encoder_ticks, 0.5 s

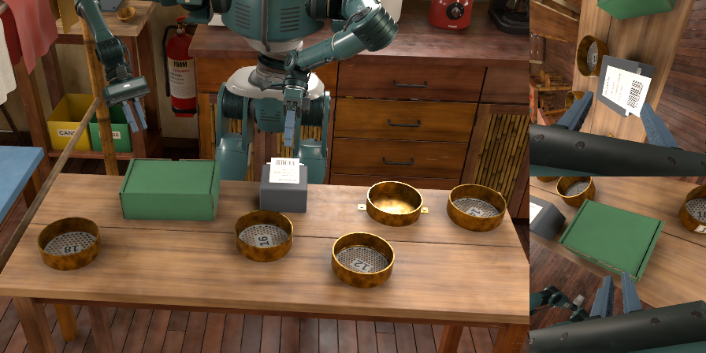R joints 53 90 -71 126 -92 39 -14, 398 -289 165, 42 44 -79, 72 -70 -1, 14. L joints 102 14 -135 143 -151 90 57, 345 99 140, 71 0 -70, -70 -8 -71, 72. Torso joints 478. Base. Camera 1724 286 1010, -80 -14 -58, -18 98 1
2647,3076,1245,3481,1006,2486,1891,14,3206,2207,510,3672,334,3078,2698,72,478,0,0,2048

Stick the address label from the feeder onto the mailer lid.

2759,2796,1261,3135,1214,2798,1997,0,3149,2174,467,3612,286,3072,2726,72,477,0,0,2048
